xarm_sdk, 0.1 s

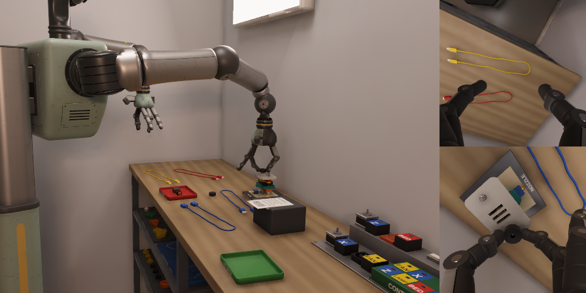R 683 -238 107, 0 0 -100, -53 85 0, 19, tips 0 -19 144, 23 84 143, 0 18 146, -23 87 141. L 502 301 211, 0 0 -100, -1 100 0, 70, tips 0 44 145, 23 -102 129, 0 -43 147, -23 -103 129. Base. Camera -401 -1272 431, 64 75 -16, 76 -64 2
right.set_servo_cartesian([683.0, -238.1, 106.7, 179.9, 0.1, -147.8])
right.set_gripper_position(129)
right.move_thumb(0.0, -19.3, 144.0)
right.move_index(23.0, 83.7, 143.2)
right.move_middle(0.0, 17.5, 145.8)
right.move_ring(-23.0, 87.2, 141.3)
left.set_servo_cartesian([501.6, 301.2, 211.0, -179.9, 0.0, -179.5])
left.set_gripper_position(469)
left.move_thumb(0.0, 44.3, 144.9)
left.move_index(23.0, -102.3, 129.3)
left.move_middle(0.0, -42.9, 146.7)
left.move_ring(-23.0, -102.5, 129.1)
base.move(0.0, 0.0, 0.0)

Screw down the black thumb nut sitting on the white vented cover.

right.set_servo_cartesian([682.9, -238.3, 107.1, 179.9, 0.1, -174.8])
right.set_gripper_position(30)
right.move_thumb(0.0, -11.5, 140.9)
right.move_index(23.0, 88.1, 139.8)
right.move_middle(0.0, 4.1, 140.5)
right.move_ring(-23.0, 88.2, 140.8)
left.set_servo_cartesian([501.4, 301.3, 211.2, -179.9, 0.0, -179.5])
left.set_gripper_position(473)
left.move_thumb(0.0, 44.4, 144.8)
left.move_index(23.0, -102.5, 129.4)
left.move_middle(0.0, -43.3, 146.7)
left.move_ring(-23.0, -102.9, 128.7)
base.move(-0.1, -0.2, 0.0)
